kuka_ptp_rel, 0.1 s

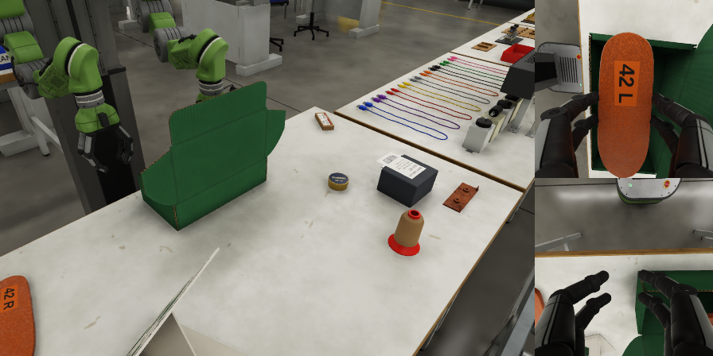R joints -3 -29 59 90 123 143 37, 440 -181 126, 18 0 -98, 0 100 0, 40, tips 18 -28 146, 18 28 146, -18 28 147, -18 -27 147. L joints -16 8 55 48 56 -142 -105, 550 65 129, 0 0 -100, 100 6 0, 69, tips 19 44 147, 18 -40 146, -18 -44 147, -18 46 147. Torso joints 789. Base. Camera 1258 -470 663, -55 58 -60, 71 70 3

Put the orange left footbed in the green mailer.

R: PTP_REL {A1 -0.02, A2 0.06, A3 -0.02, A4 -0.05, A5 0.00, A6 -0.01, A7 0.02}
R: GRIP(40.4)
L: PTP_REL {A1 -0.26, A2 2.60, A3 -3.99, A4 -0.25, A5 -2.22, A6 3.20, A7 -3.48}
L: GRIP(54.1)
